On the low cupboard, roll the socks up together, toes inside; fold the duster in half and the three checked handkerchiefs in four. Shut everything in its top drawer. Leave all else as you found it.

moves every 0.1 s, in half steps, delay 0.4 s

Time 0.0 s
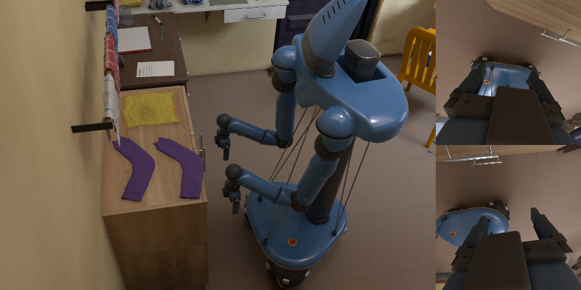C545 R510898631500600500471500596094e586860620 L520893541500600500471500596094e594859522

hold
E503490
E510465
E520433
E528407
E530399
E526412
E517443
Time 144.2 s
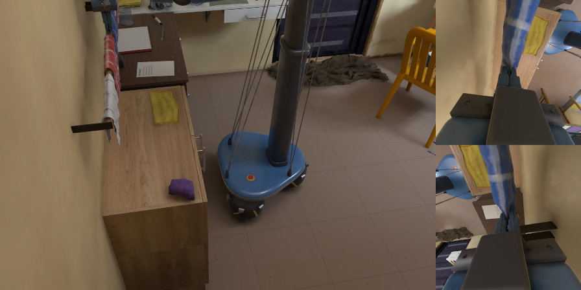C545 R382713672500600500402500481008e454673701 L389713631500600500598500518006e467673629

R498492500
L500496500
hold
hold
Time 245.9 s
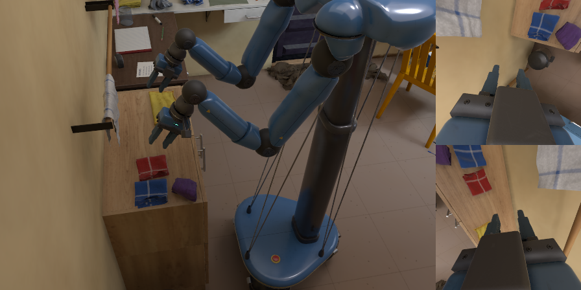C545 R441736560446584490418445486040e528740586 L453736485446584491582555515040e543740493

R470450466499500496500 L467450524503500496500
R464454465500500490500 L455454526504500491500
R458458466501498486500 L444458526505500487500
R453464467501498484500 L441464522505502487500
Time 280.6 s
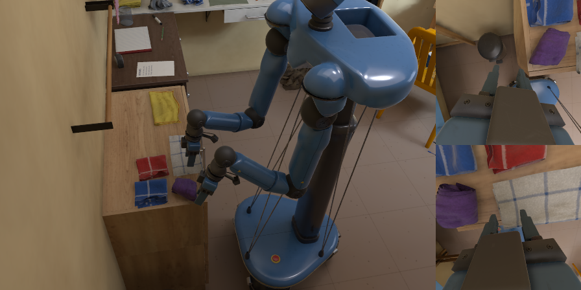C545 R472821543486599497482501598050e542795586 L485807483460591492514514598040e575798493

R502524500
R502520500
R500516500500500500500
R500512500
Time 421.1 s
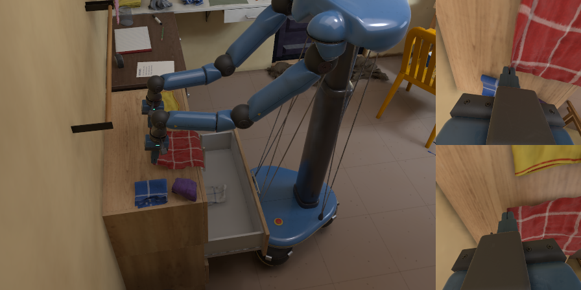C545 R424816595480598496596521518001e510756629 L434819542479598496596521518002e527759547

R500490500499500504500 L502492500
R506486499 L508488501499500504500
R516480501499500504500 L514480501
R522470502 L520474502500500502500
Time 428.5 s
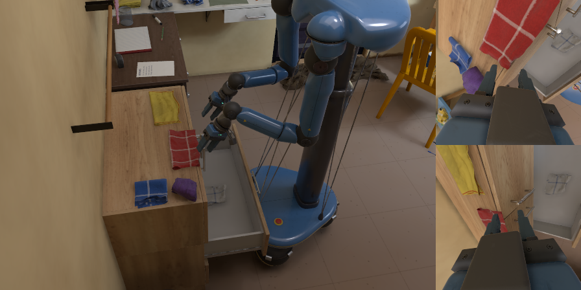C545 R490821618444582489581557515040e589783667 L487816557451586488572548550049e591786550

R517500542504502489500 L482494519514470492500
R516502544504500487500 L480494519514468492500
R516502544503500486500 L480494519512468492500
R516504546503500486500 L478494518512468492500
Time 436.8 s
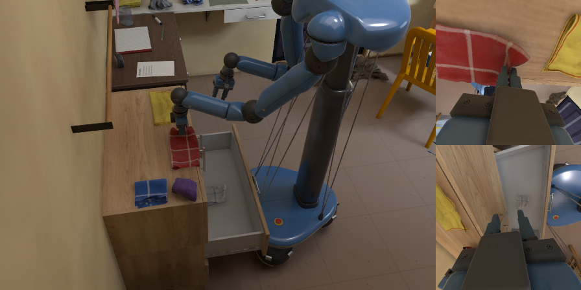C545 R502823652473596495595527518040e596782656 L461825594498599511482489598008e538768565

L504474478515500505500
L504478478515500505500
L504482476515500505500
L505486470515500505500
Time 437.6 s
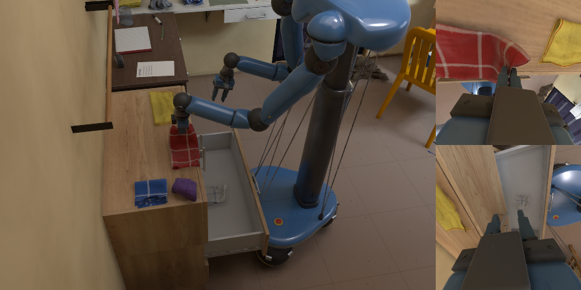C545 R502823652473596495595527518040e596782656 L462817586492595529483470594008e544772558

L507494461515500507500
L509500463513500504500
L506504465511500504500
L506510465509502504500
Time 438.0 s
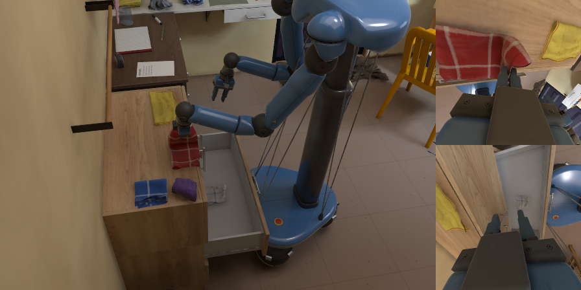C545 R502823652473596495595527518040e596782656 L463814578489591540486458590008e548775552

L506514467509502504500
L506518469509500504500
L506520469509500504500
L505520472508500503500
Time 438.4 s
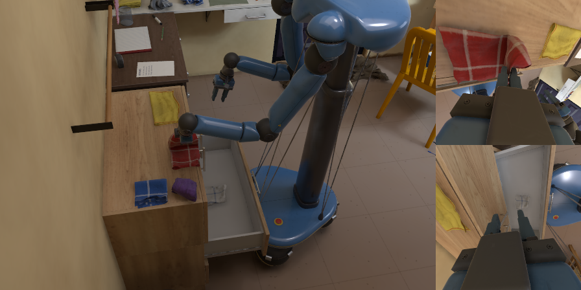C545 R502823652473596495595527518040e596782656 L465815571486586548487450586008e552777547

L505518474506500503500
L504520476504500501500
L504520478504500501500
L504520480
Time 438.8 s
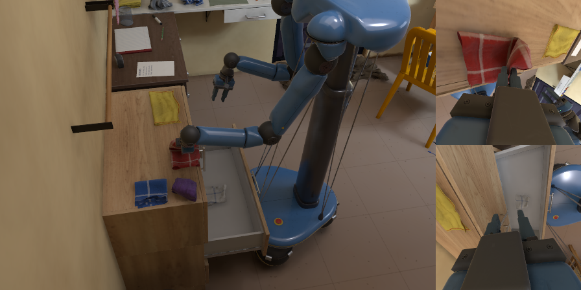C545 R502823652473596495595527518040e596782656 L466819563483582555490443581008e554778544

L505522483502500500500
L503524484502500500500
L503522486502502502500
L501512492
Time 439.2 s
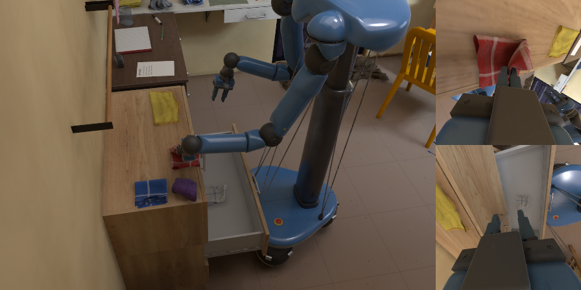C545 R502823652473596495595527518040e596782656 L467823558483580558490440579008e555778542

L500504498
hold
hold
L500500500500498500500
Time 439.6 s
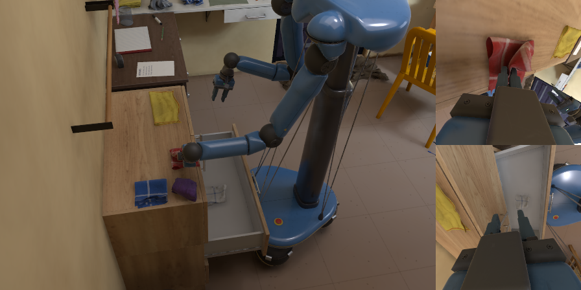C545 R502823652473596495595527518040e596782656 L468828555482579559491439579008e555778540

L500502500498498500510
L502502498486498497506
L501500496473498493518
L501498494467498494500
L501498492467496494522
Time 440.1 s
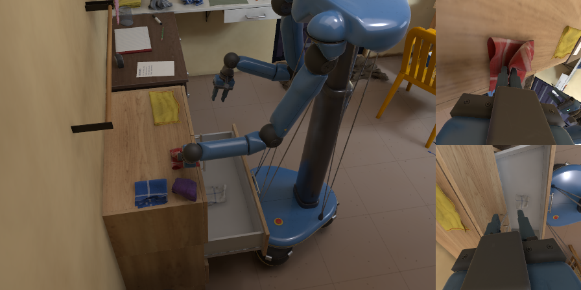C545 R502823652473596495595527518040e596782656 L468829554482579559491439579008e555778540

L504500489469496494500
L503500486470498495500
L503502484470498495500
L503502484472498495500
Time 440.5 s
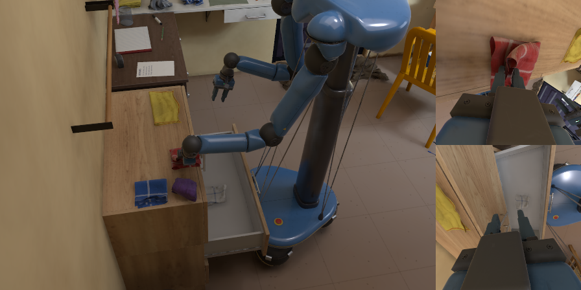C545 R502823652473596495595527518040e596782656 L468829553484588545488453588015e556778543

L503502484474498495500
L503500486478498496500
L503496486484498497500
L503492486488500498500
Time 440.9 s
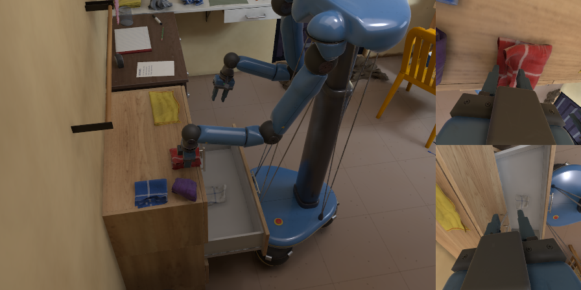C545 R502823652473596495595527518040e596782656 L469829551487597522484476596040e555778546

L502480488492500499500
L503468494496500499500
L507460505
L513454519
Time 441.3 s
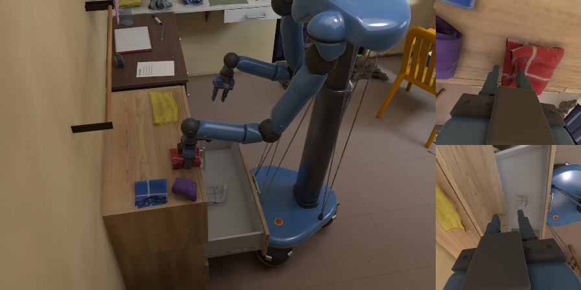C545 R502823652473596495595527518040e596782656 L469829548490599507482491598040e555778548

L517454530
L518458534
L512474523
hold
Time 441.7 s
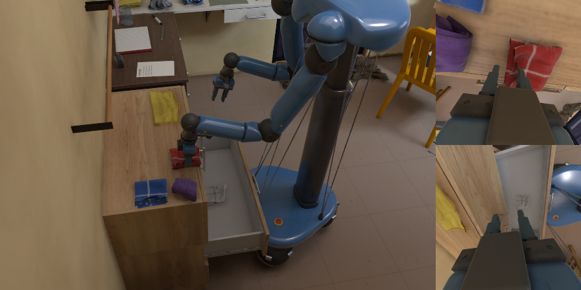C545 R502823652473596495595527518040e596782656 L470823546490600502482496598040e554778548

L500500500500500498500
hold
L500500500498502500520
L506500501493512505500
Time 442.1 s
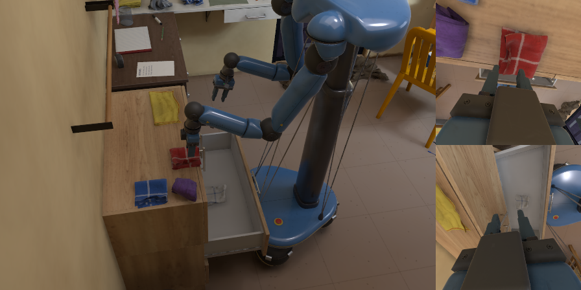C545 R502823652473596495595527518040e596782656 L473814552490599502482496598040e556779550

L512500502486526508500
L514502503484532507500
L511502504484532509500
L511502504484530509500
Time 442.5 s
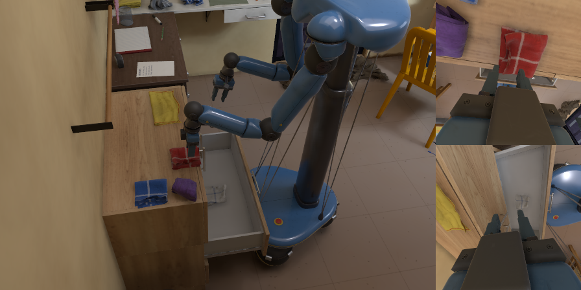C545 R502823652473596495595527518040e596782656 L473814552491600502483497598040e555778550

L511502504484530509500
L509504504484532509500
L509504504482532507500
L507504505482530509500
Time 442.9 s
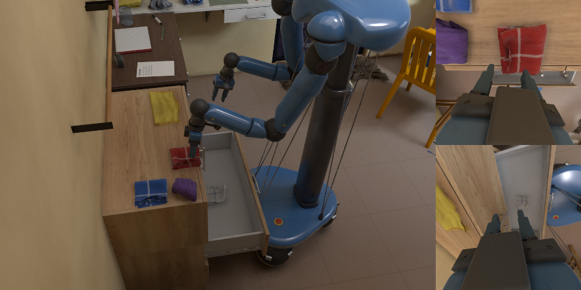C545 R502823652473596495595527518040e596782656 L476815553484599494504507600060e561781552

L505506505484530509500
L505506505484532509500
L505506507484532509500
L505508507484530507500
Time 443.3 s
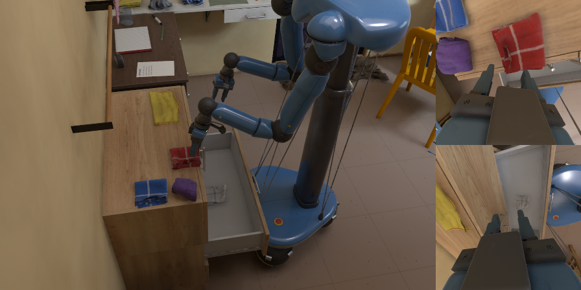C545 R502823652473596495595527518040e596782656 L478815554476596487524519595060e568783552

L503506507484530507500
L501506508484532509500
L501510508484532509500
L501512508484530509500
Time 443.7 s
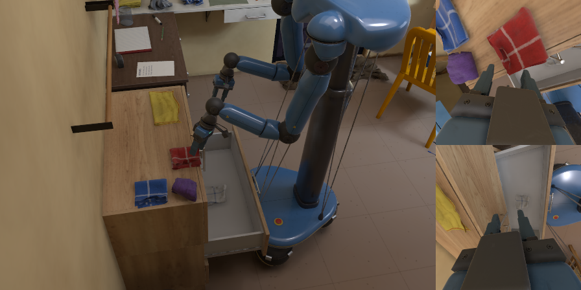C545 R502823652473596495595527518040e596782656 L479817555465592482547534582060e576784552

L501514508484530509500
L498518510484532509500
L498524510484532509500
L498528510484532509500
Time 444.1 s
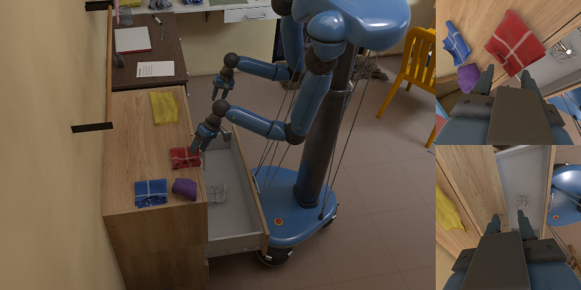C545 R502823652473596495595527518040e596782656 L479818557455587480562547563060e582785551

L498530512484532509500
L497530514484530507500
L497532514486528508500
L497534508491518504500
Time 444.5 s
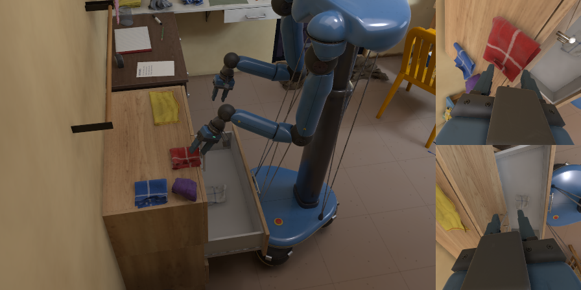C545 R502823652473596495595527518040e596782656 L479823559444581482571558541060e589786550

L498534502498506502500
L498528500
L500522500
L500514500
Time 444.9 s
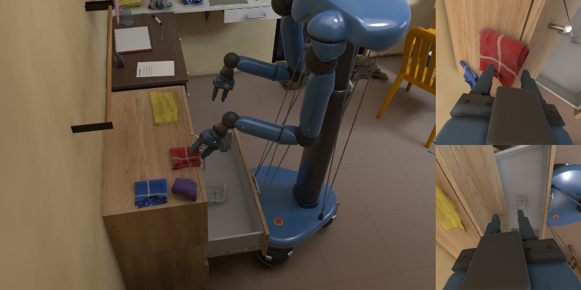C545 R502823652473596495595527518040e596782656 L479829561437576486574565519060e594785549

L500512500500500502500
L500508498499500508500
L502506498497500514500
L506506501497500518500
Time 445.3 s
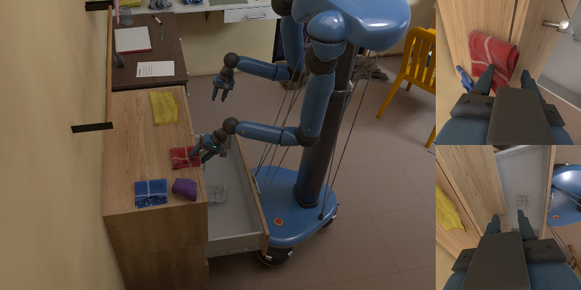C545 R502823652473596495595527518040e596782656 L478836562435575488573566514060e594785549

L510506502496500520500
L510506502496500522500
L508506499496500522500
L506504499496500522500
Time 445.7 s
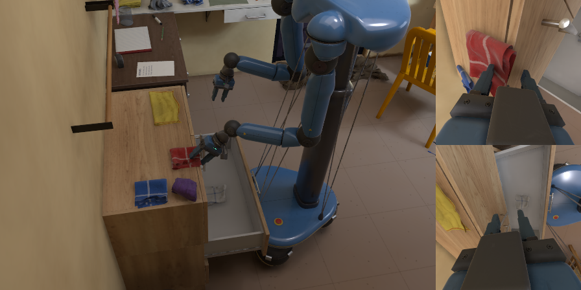C545 R502823652473596495595527518040e596782656 L478838562432572487571570513061e595785548

L506506501496500522500
L506504501496500522500
L506504501496500522500
L506504501496500522500
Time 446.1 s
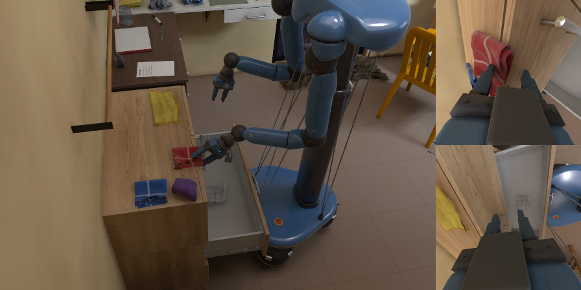C545 R502823652473596495595527518040e596782656 L480839562420558485557582510061e600785546

L504504501496500520500
L504502501496500520500
L504502501496498522500
L504502501496498522500
